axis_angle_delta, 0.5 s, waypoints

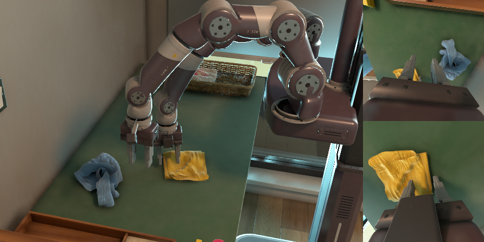R 442 107 815, -6 -1 -100, 94 32 -6, 50. L 470 323 961, 0 0 -100, 100 -9 0, 39. Base. Camera 127 1312 1744, 19 -83 -53, -97 -24 2

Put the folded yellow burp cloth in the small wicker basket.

right position: 0.2 0.1 -2.0; rotation: 0.56 -0.82 -0.11 0.1
left position: 0.0 0.0 0.0
base: 0.0 0.0 0.0
